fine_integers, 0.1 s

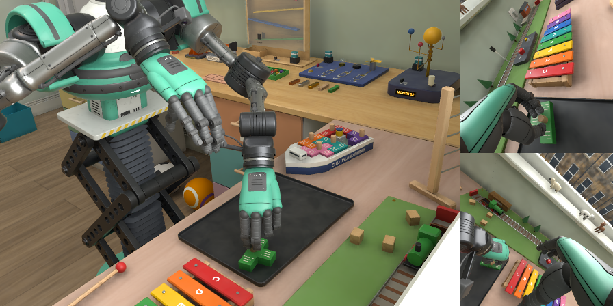R 525 -209 290, 0 0 -100, 100 0 0, 96, tips 15 -12 123, 21 106 124, 4 106 125, -13 107 122, -28 104 102. L 581 -137 51, 1 0 -100, -59 81 0, 15, tips 15 -31 125, 24 -61 125, 6 -61 126, -10 -40 66, -22 -39 60. Base. Camera 1032 -653 591, -62 64 -46, 75 66 -8
52533,-20853,28993,-22208,-22207,13,9600,1495,-1202,12307,2112,10563,12425,395,10632,12533,-1254,10666,12163,-2815,10434,10224,58065,-13738,5069,-9654,29788,0,1540,1490,-3081,12464,2403,-6116,12536,629,-6125,12555,-963,-4031,6634,-2162,-3883,5965,0,0,0

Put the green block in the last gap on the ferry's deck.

52522,-20837,29006,-22209,-22211,9,9600,1492,-1200,12307,2113,10562,12425,393,10631,12533,-1256,10666,12164,-2816,10434,10224,58006,-13805,4126,-9656,29788,-9,550,1490,-3680,12464,2403,-5616,12536,629,-5525,12555,-962,-4021,6594,-2067,-3873,5907,1,3,-2
